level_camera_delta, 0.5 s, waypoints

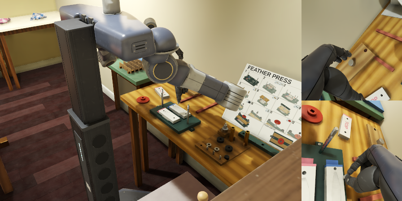R 128 723 1230, 0 100 0, -9 0 100, 0, tips 15 39 124, 16 57 125, 6 45 64, -10 42 57, -22 41 52. L 98 569 1394, 0 100 0, -97 0 -26, 96, tips 15 12 123, 21 -106 124, 4 -106 125, -13 -107 122, -28 -104 102. Base. Camera 807, -2 51 86, 100 3 0

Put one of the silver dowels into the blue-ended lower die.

R472511512501500500501t501504499i501495499m500499501r500500500l501500500 L500500500 B500500500
